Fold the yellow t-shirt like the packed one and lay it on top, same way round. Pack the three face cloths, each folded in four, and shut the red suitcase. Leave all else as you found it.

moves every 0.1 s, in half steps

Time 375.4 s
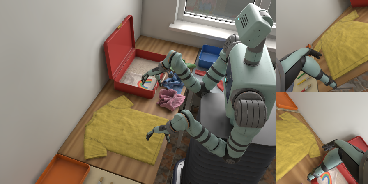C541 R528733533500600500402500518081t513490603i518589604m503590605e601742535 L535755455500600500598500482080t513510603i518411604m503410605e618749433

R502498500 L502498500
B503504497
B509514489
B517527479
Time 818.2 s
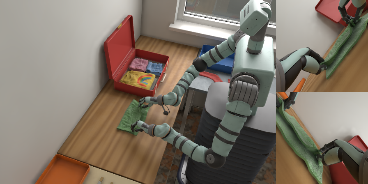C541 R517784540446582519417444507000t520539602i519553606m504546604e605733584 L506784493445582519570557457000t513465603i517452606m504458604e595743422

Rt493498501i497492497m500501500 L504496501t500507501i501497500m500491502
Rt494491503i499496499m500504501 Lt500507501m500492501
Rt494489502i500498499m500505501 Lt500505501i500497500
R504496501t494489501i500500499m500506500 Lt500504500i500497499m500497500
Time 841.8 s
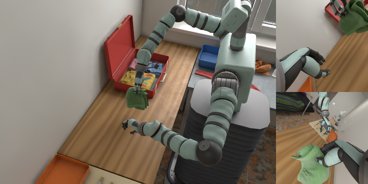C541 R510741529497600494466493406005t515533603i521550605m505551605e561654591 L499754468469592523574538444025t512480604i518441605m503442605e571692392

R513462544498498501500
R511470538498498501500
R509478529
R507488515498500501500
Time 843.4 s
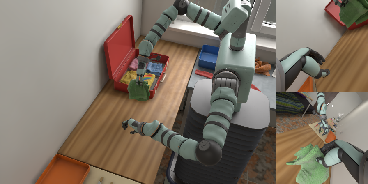C541 R512735537497600492467491406005t515533603i521550605m505551605e565649599 L499754468469592523574538444025t512480604i518441605m503442605e571692392

hold
hold
hold
hold
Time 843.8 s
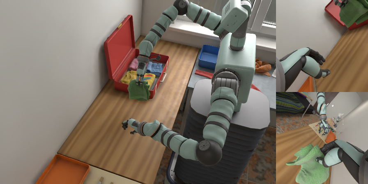C541 R512735537497600492467491406005t515533603i521550605m505551605e565649599 L499754468469592523574538444025t512480604i518441605m503442605e571692392

hold
hold
hold
hold
R503496503
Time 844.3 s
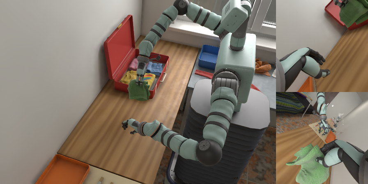C541 R512735537497600492467491406005t515533603i521550605m505551605e565649599 L499754468469592523574538444025t512480604i518441605m503442605e571692392

R504490513
R508484527
R511478545498500501500
R513474557496500501500
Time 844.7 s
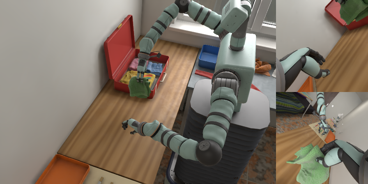C541 R513732543496600491467491406005t515533603i521550605m505551605e568647604 L499754468469592523574538444025t512480604i518441605m503442605e571692392

R514476561
R515478562498498501500
R516486562496498501500i495481492
R516492562
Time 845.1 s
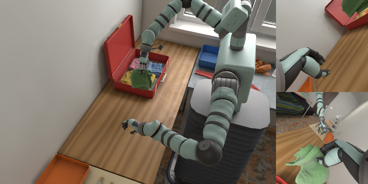C541 R516728556495599489467488406005t515533603i522550605m505552605e575646615 L499754468469592523574538444025t512480604i518441605m503442605e571692392

R516496562498500499500t502528485i494482492m499489495
R517496564496500499500i492485493
R519496563496500501500
R519496563t504529485m501489495
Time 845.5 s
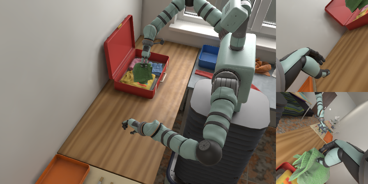C541 R519728570495599486467485407003t511534603i520548605m503551605e582647624 L499754468469592523574538444025t512480604i518441605m503442605e571692392

R519498563498500501500i497483491
R519498563i498482491
R519498563498500501500
R521498565496500501500
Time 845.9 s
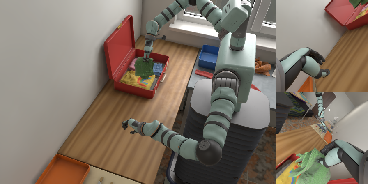C541 R523728584494599484467483407003t509534603i518548605m504552605e589649632 L499754468469592523574538444025t512480604i518441605m503442605e571692392

R521496563m500488495
R521496563498500501500
R521500563496500501500
R521502563496500501500
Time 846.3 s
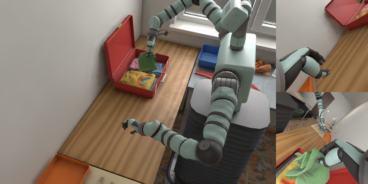C541 R527728598493598482467480408003t509534603i519548605m504552605e596651638 L499754468469592523574538444025t512480604i518441605m503442605e571692392

R522506566496500501500
R523510568494500502500
R521516565494500502500
R522522558494500502500
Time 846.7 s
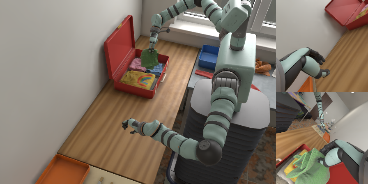C541 R532731613492597478467476408003t509534603i519548605m504552606e602656642 L499754468469592523574538444025t512480604i518441605m503442605e571692392

R517530543
R511536528496500501500t507528485
R507536517
R505532509499500502500
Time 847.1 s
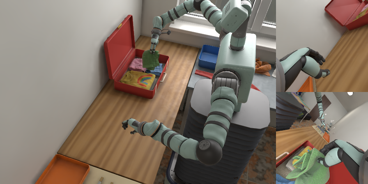C541 R534739620491596474468473409003t509534603i519548605m504552606e602663643 L499754468469592523574538444025t512480604i518441605m503442605e571692392

R503518503
hold
hold
hold
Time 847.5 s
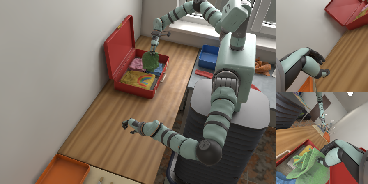C541 R534742621491596474468473409003t509534603i519548605m504552606e602664644 L499754468469592523574538444025t512480604i518441605m503442605e571692392

hold
hold
R501496498
hold
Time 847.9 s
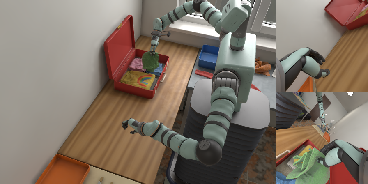C541 R534741620491596474468473409003t509534603i519548605m504552606e602664644 L499754468469592523574538444025t512480604i518441605m503442605e571692392

R503498497
hold
hold
hold
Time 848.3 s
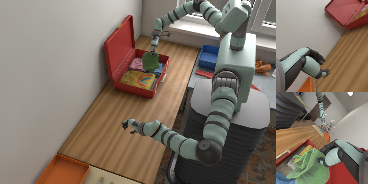C541 R534742620491596474468473409003t509534603i519548605m504552606e602664644 L499754468469592523574538444025t512480604i518441605m503442605e571692392

hold
hold
hold
R502496499
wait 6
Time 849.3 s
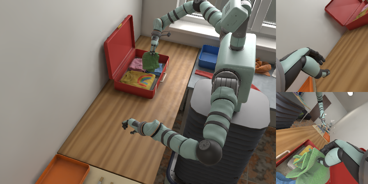C541 R534742620491596474468473409003t509534603i519548605m504552606e602664644 L499754468469592523574538444025t512480604i518441605m503442605e571692392

R501504498498502501500
R501512496
R499522496496504501500
R499528496496506501500
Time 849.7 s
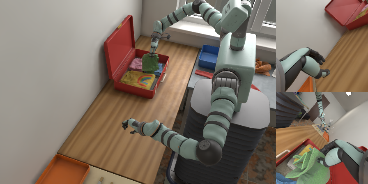C541 R534746619490596472466471411003t509534603i519548605m504552606e601667644 L499754468469592523574538444025t512480604i518441605m503442605e571692392

R501528498497508503500
R502528499497508503500
R504528499494506502500
R502528501494506502500
